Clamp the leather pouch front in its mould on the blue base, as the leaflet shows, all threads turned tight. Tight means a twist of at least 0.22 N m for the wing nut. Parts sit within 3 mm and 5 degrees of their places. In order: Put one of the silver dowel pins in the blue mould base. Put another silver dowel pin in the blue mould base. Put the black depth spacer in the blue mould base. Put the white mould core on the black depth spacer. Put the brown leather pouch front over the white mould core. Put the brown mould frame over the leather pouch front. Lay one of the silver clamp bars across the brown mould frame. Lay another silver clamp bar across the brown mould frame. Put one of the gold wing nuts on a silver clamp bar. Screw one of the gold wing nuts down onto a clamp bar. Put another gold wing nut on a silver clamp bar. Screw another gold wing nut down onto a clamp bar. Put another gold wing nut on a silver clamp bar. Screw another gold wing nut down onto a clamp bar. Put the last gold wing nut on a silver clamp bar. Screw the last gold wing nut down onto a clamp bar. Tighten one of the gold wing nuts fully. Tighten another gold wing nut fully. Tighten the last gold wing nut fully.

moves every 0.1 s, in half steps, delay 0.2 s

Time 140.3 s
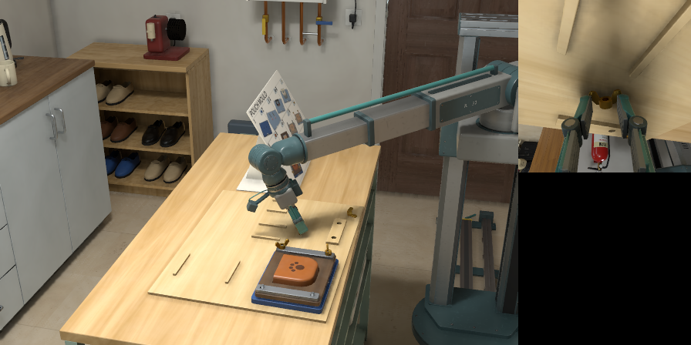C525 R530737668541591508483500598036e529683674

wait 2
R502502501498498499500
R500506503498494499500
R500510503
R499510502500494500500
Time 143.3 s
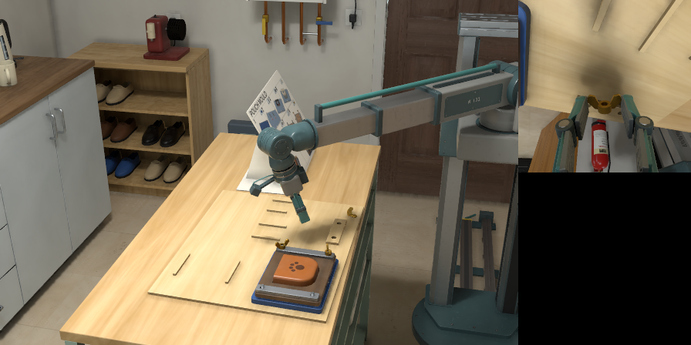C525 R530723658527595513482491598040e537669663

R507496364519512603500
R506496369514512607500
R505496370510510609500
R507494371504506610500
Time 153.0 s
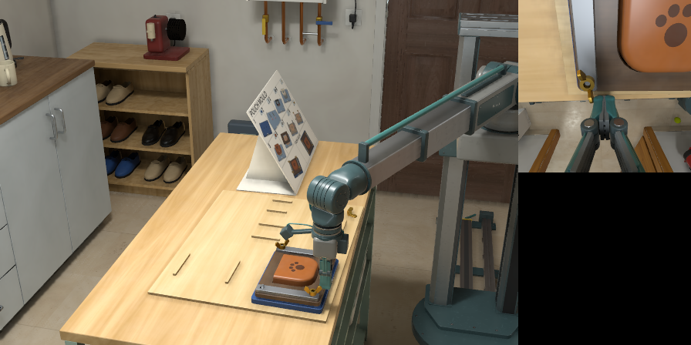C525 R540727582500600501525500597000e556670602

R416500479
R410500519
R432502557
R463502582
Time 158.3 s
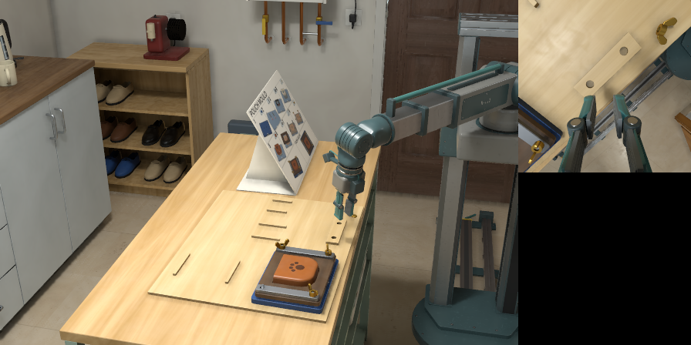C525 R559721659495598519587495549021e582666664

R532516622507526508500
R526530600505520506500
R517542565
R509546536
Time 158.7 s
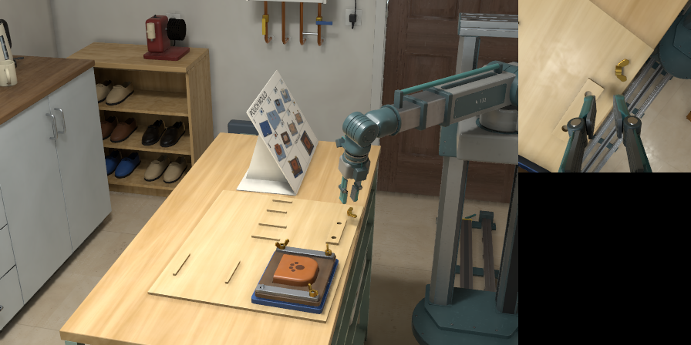C525 R565722681493597523594499533021e589667681

R505534514
R502520504500502500500
hold
R500502500
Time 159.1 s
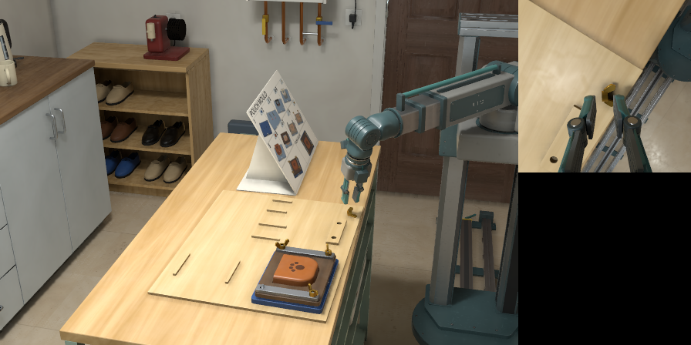C525 R567728689493597525596500528021e592672688

hold
hold
R500502497503500500500
R501502496507498500500
R501504496510498500500
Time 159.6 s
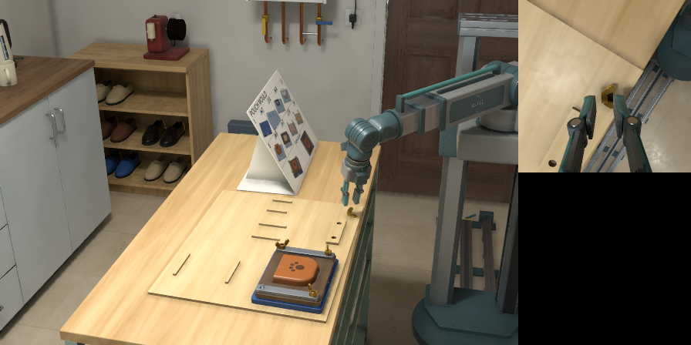C525 R567729689493597525596500527021e592673688

R501506496510498500500
R500516497
R500526497
R498530499
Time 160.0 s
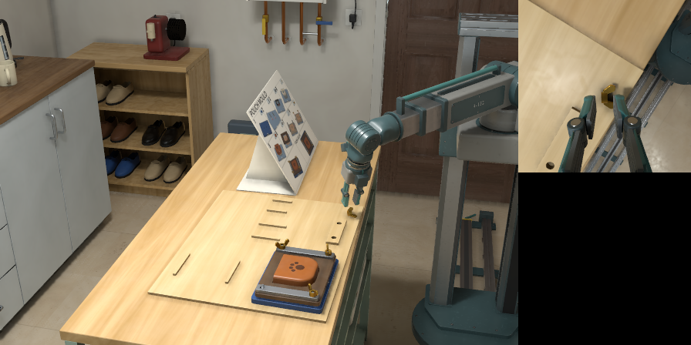C525 R567730688493595529596499528021e592674685

R500528500
R500526500
R500522500
R500516500
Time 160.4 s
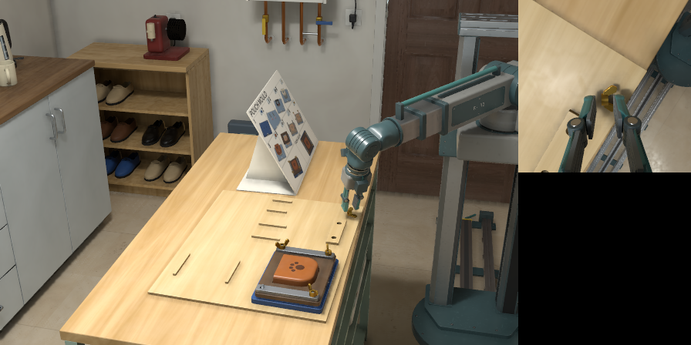C525 R567734688493595530596498528021e592677684

hold
hold
hold
hold
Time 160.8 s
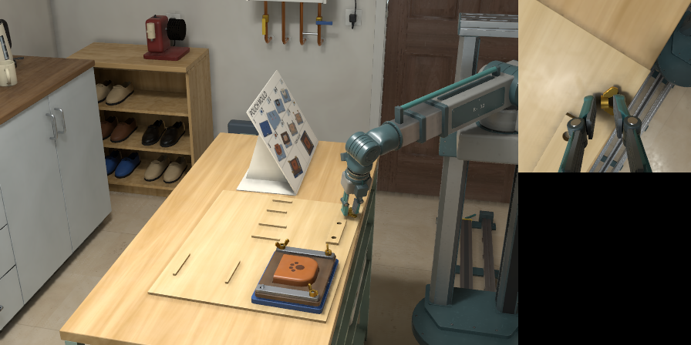C525 R567737688493595530596498528021e592680684

R500500500500500500479
hold
hold
hold
hold
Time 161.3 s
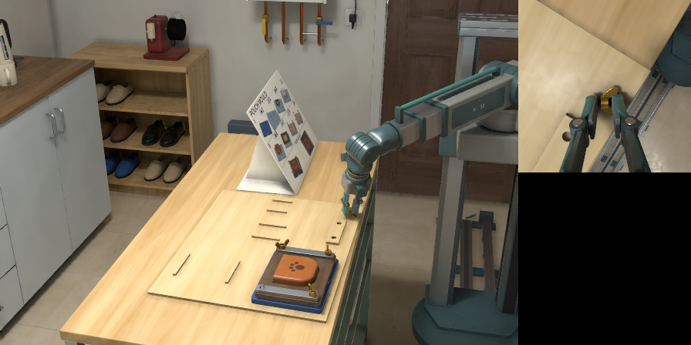C525 R567737688493595530596498528013e592680684

hold
hold
hold
R491484491497498500500
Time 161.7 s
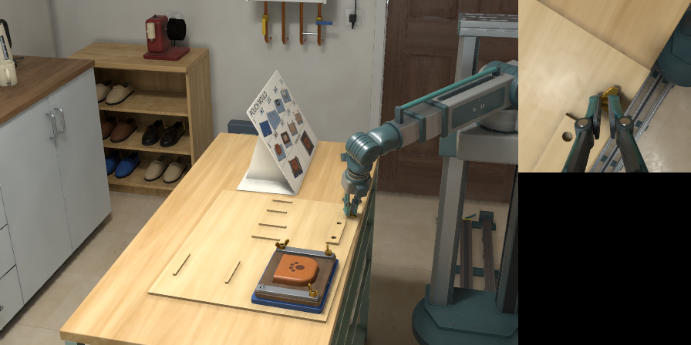C525 R567737688493595530596498528009e592680684

R479470477494492498500
R456466451484474495500
R436476429470454493500
R420488412459436495500
R415494406451424496500
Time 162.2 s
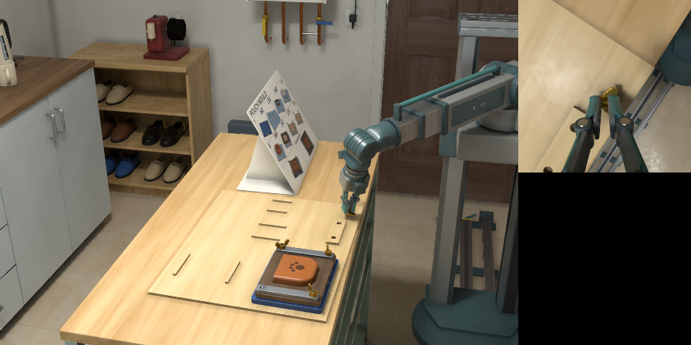C525 R564733685493596527595498532009e589677683

R418498406449418502500
R418498408447416508500
R418498408447416516500
R418498408448420521500
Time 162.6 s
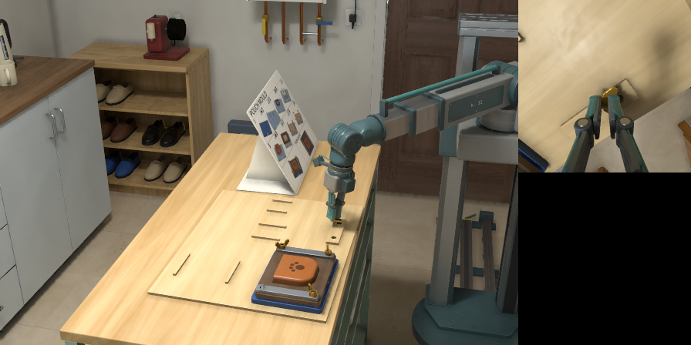C525 R552732671490600501577507564009e579674683

R422502414454430523500
R429506421461442523500
R445514440473460517500
R463522459482474511500
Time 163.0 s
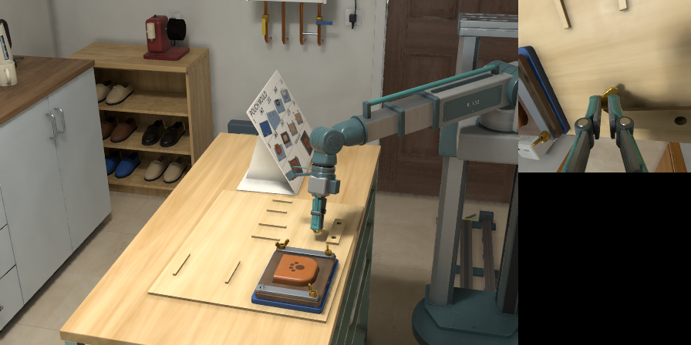C525 R539732657489594469542533585009e568676686

R480526476
R493524490
R498516496
R500508500499500502500
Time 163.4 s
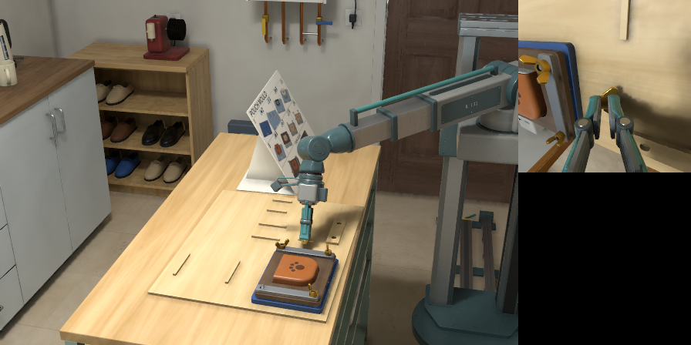C525 R532735649489589456523546586009e561682685

hold
hold
hold
R500500500500500500510
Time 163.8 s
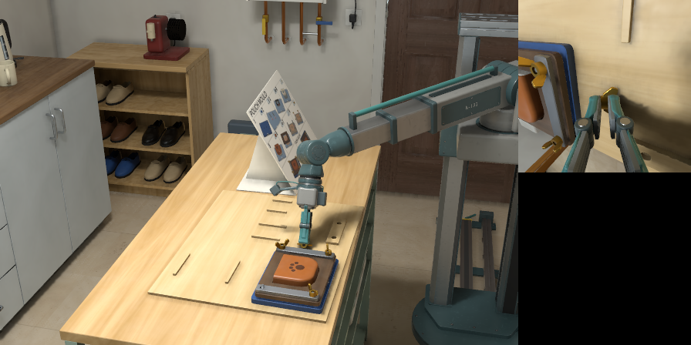C525 R531737649488588455522547586009e561683685

hold
hold
hold
hold
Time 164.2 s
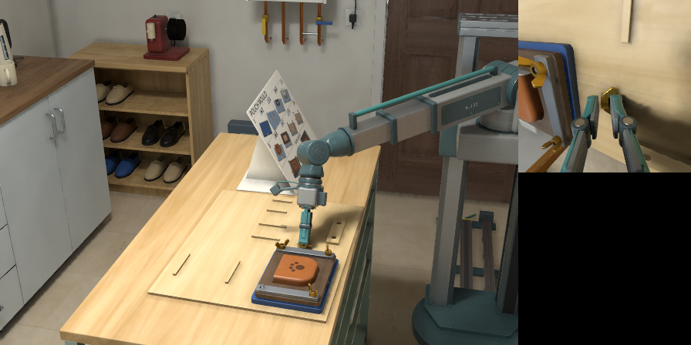C525 R532737649488588455522547586018e561684685

hold
R500488500498508496532
R500476500495520489500
R500474500488542479500
R500480500482564467500
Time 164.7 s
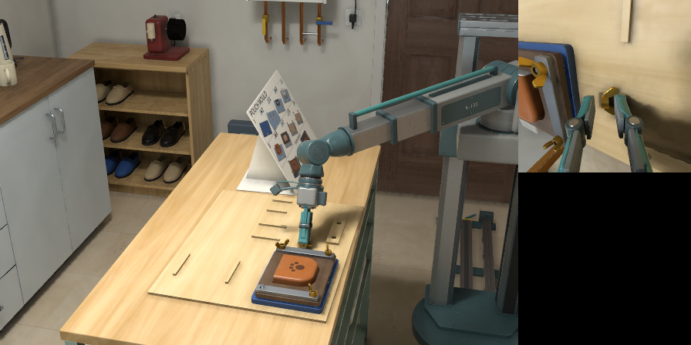C525 R531736649488588454524547585029e561683685

R500490500478580459500
R499494502475586452500
R500496500475588450500
R500496500473588448500
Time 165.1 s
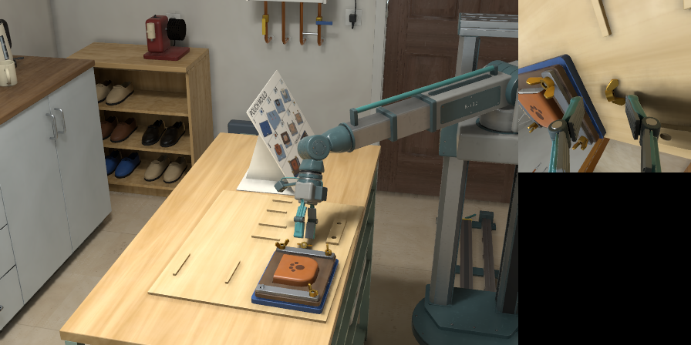C525 R532733649487586451558547567051e561681687

R500496500473588446500
R500496500474588444500
R500496500472588443500
R500496500472586440500
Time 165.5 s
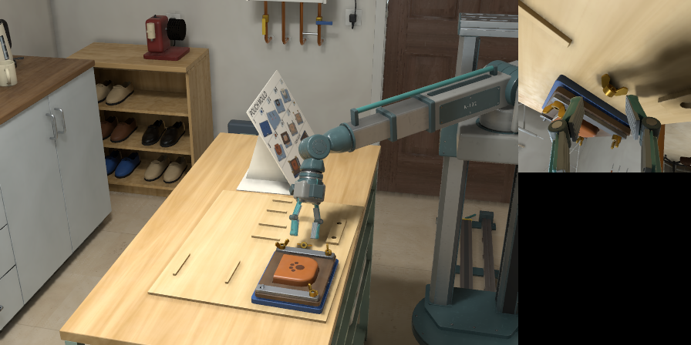C525 R532732649486582445592532524051e562683690

R500496500472584440500
R499496502470584439500
R499498502471582437500
R502498501470582436500
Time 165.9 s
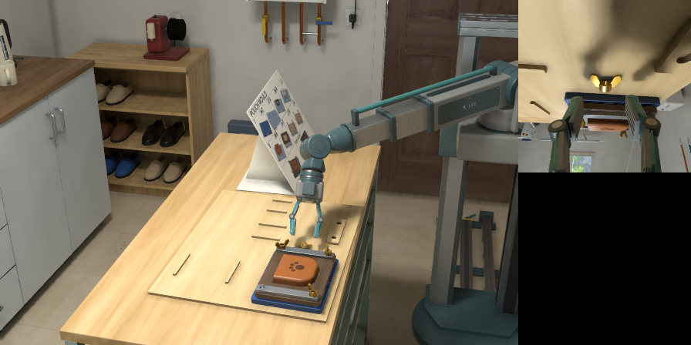C525 R531732649484578440597501476051e563684693

R500496500471580434500
R500496500469578433500
R500496500469576433500
R502498501469576430500
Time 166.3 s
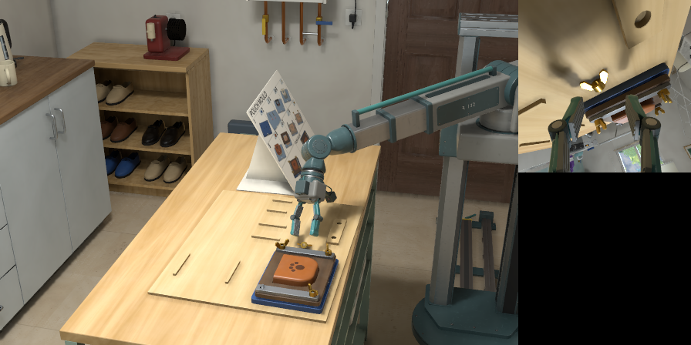C525 R531731649483574435572464440051e564686695

R500496503469574430500
R500496503469574428500
R499498502467572426500
R500498500467572426500
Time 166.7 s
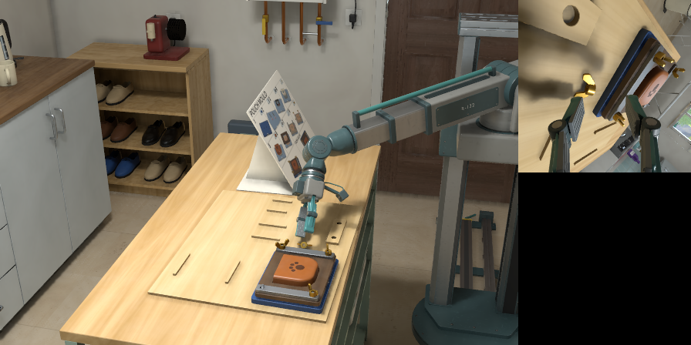C525 R532731649482569430524434429051e565687698

R500498500468570425500
R502496501466568424500
R500496503468566422500
R500496503466564421500
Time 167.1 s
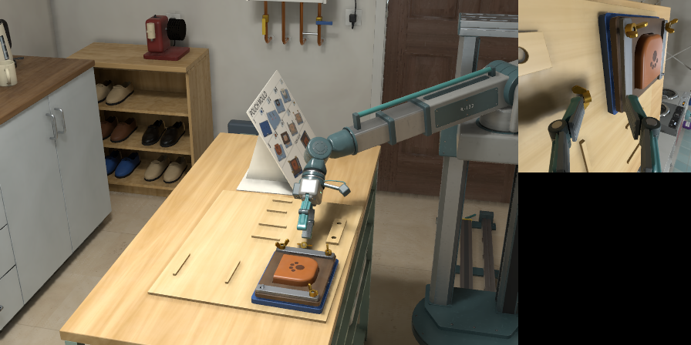C525 R532730649480564426469424443051e566690700

R500498503466564421500
R500498503466562421500
R500500503466560418500
R500500503466558418500
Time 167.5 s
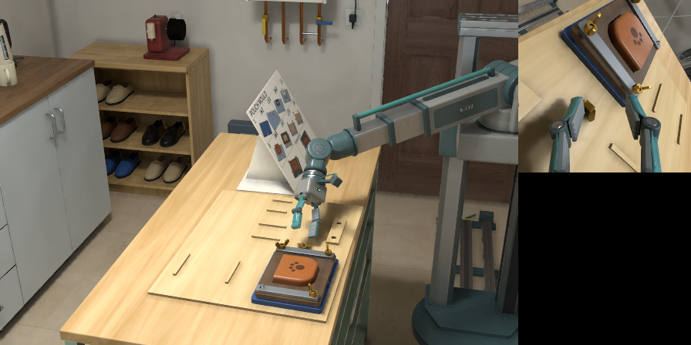C525 R532730650479558422424440475051e566691702

R500500503468552425500
R502502501472546433500
R502504501477536446500
R500508500484526461500
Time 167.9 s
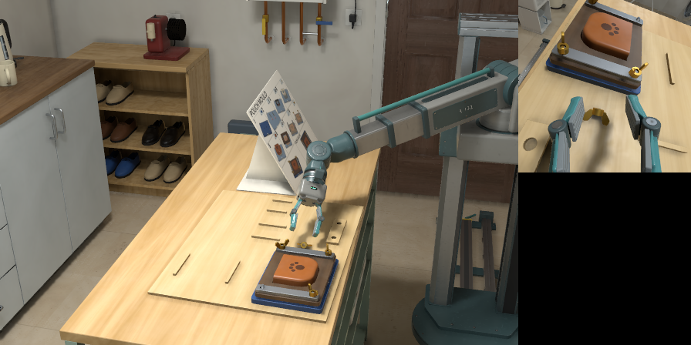C525 R532730650478553418403476510051e567694705

R500508500490516476500
hold
R500502500
hold
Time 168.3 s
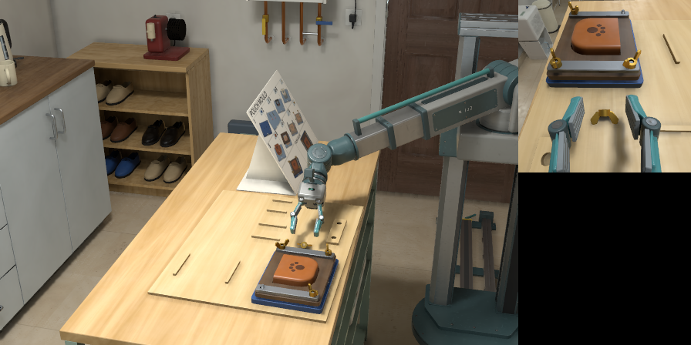C525 R532731650477550416403499525051e568696706

hold
R500512500500498500500
R500524500500496500500
R500534500
R500538500
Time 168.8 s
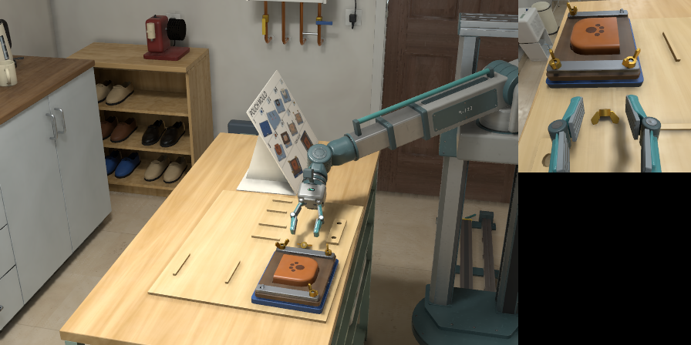C525 R532731650477550416403500526051e568697706

R500534500
R500528500
hold
R500508500
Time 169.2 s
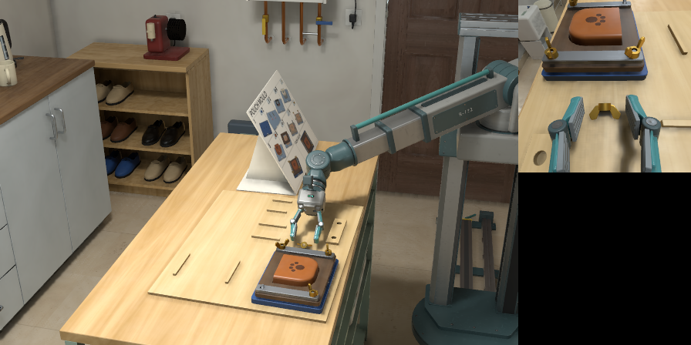C525 R532737650479550416403500525051e567702706

hold
hold
hold
R500500500500500500460
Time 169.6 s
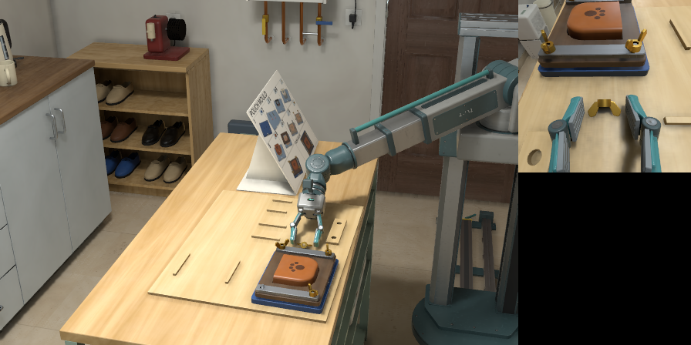C525 R532739650479550416403500525051e567703706

R500500500500500500460
R500500500500500500460
hold
R500500500500500500460
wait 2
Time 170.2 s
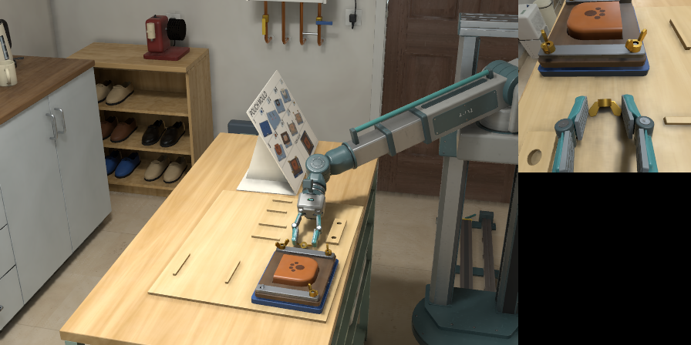C525 R532739650479550416403500525041e567703706

hold
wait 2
R500476500
R501448498
R499412494
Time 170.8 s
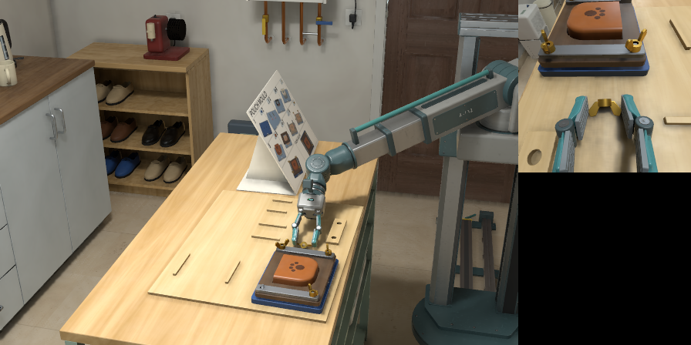C525 R532739650479550416403500525040e567703706

R495390486504500505500
R482394460519502521500
R473412431541502539500
R464444410560502554500
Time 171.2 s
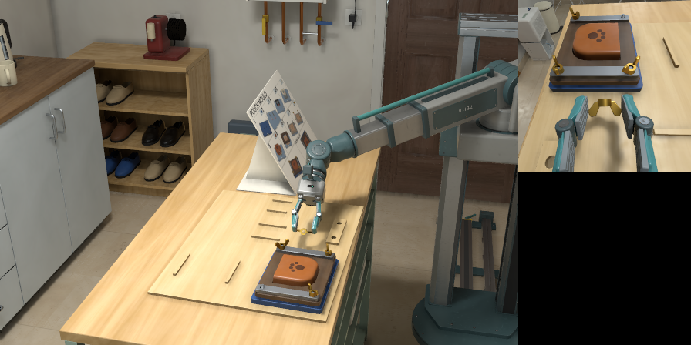C525 R531726649478551417403499525040e567694705

R459470401572500560500
R457486402580498560500
R459494406584496558500
R463496411588492552500
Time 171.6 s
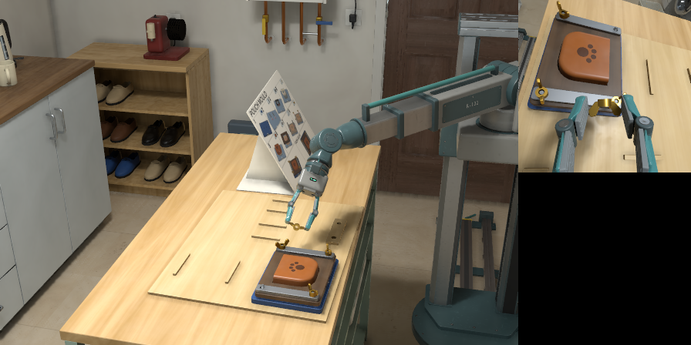C525 R526717636462567436408466519040e569678687

R464498417592492547500
R464496420596490538500
R464496420598490532500
R466496421601490524500
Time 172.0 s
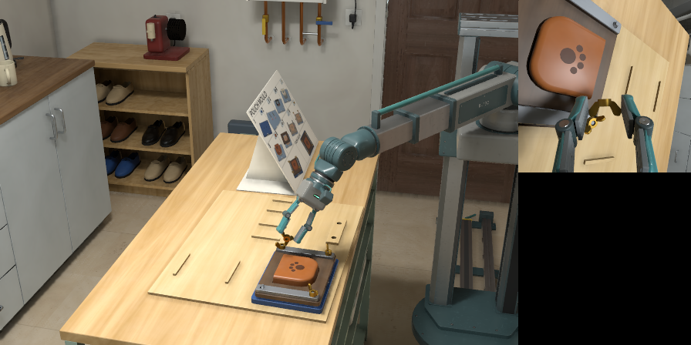C525 R520717622444577469421439492040e571673659

R466498418601490517500
R467498416605492509500
R465498413605494502500
R464502407602496495500
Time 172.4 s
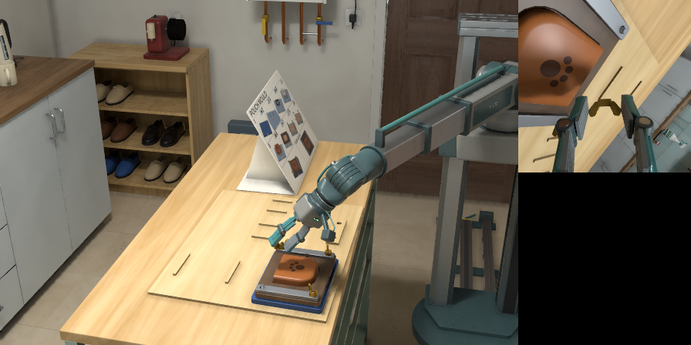C525 R515717609435576507430444455040e570672627

R463508401600498489500
R468528412585500485500
R474548427569502486500
R483560455544502490500
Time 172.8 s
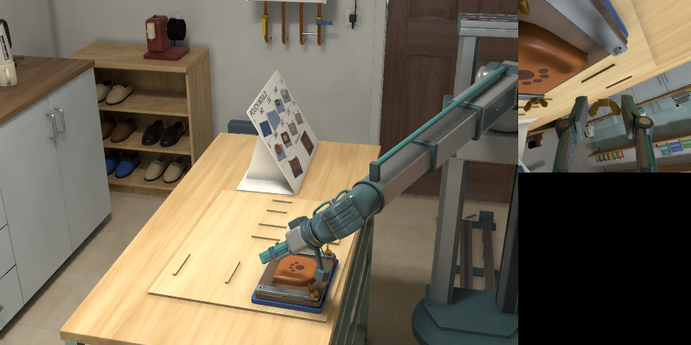C525 R509717595436563544431479431040e562678593

R492556477
R498540493
hold
hold
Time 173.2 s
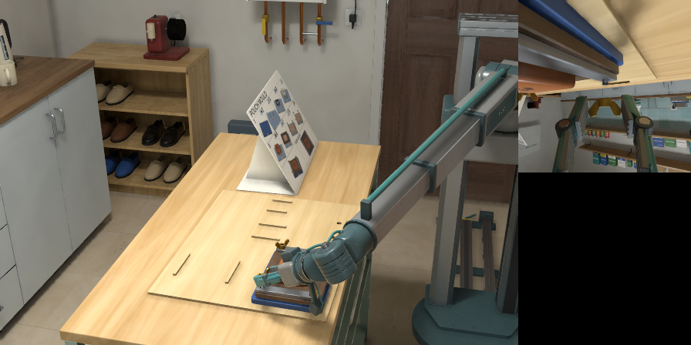C525 R506725587440553559430500429040e556691573

R500504500
hold
hold
hold
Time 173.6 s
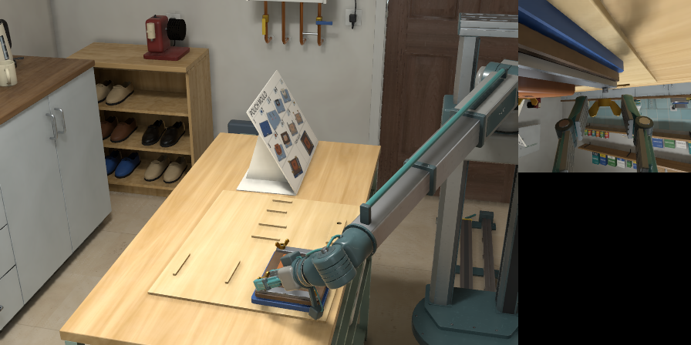C525 R506727587440553559430500429040e556694573

R499504502
R497508500498500499500
R497510500
R497512500
R500512500
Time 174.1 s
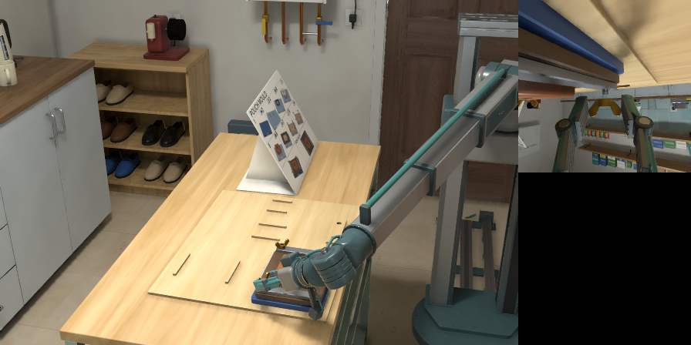C525 R506728587440554559430500429040e556694573

R500512500
hold
hold
R500500500
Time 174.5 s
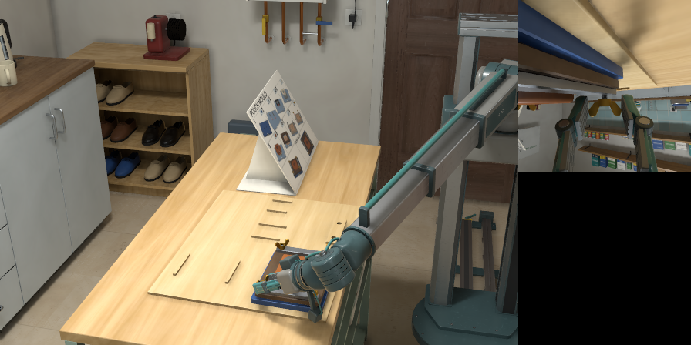C525 R506729587440554559430500429040e555695573

hold
hold
hold
hold
hold
R500500500500500500512
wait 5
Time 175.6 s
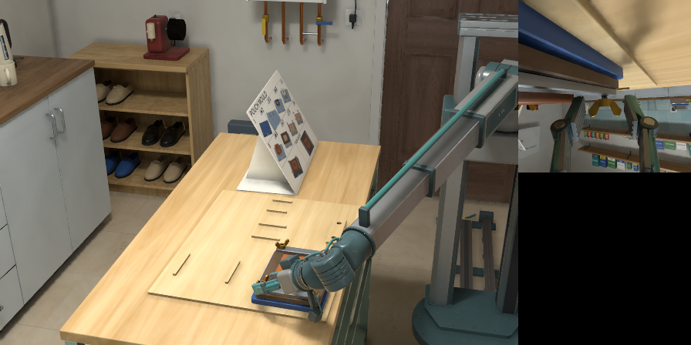C525 R506729587440554559430500429052e555696573

R504492498
R509476491
R514466488
R511470488
hold
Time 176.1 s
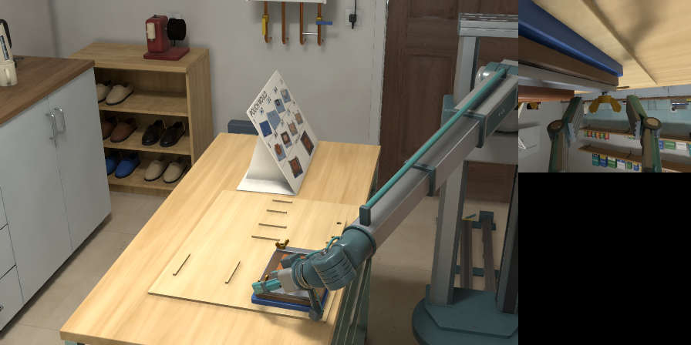C525 R506728587440554559430500429052e555695573

hold
R500498500
hold
hold
R495486506485500487460
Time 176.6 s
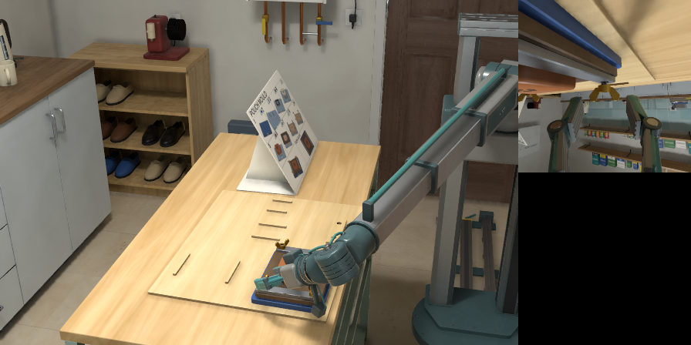C525 R507725586440554559430500429052e557691572

R489472512470500470460
R481470523449500448460
R474478528433500432500
R472492532425500423460
R470500530422500421466
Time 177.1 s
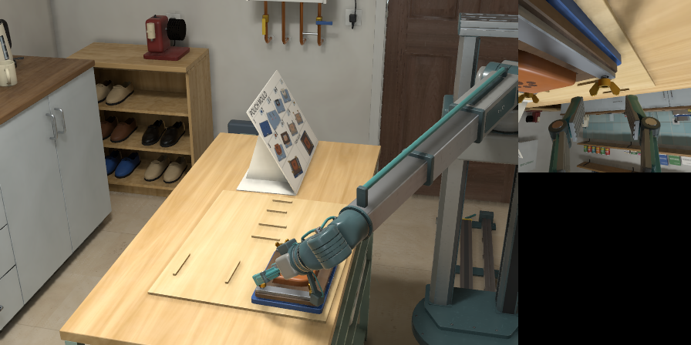C525 R506722587447568552430500429046e552682577

R470504530429500428500
R472504529439500438500
R479504522459500458500
hold
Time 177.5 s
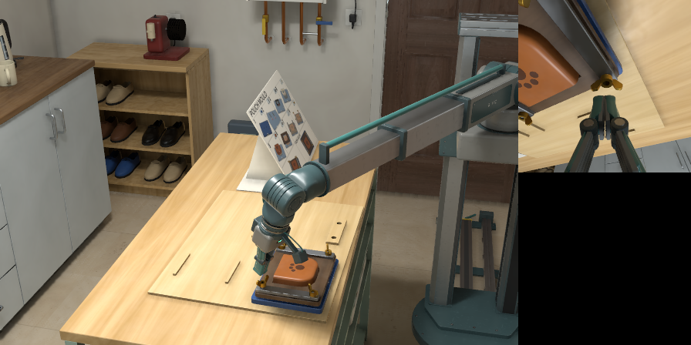C525 R502721592482597518430500429000e530666599

hold
R500500500
hold
hold
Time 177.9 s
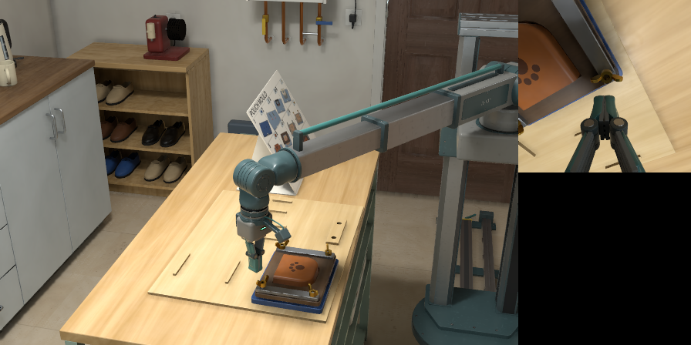C525 R499722595500600501430500429000e519665610

R497514500
R493526500498500499500
R493530502
R503526502
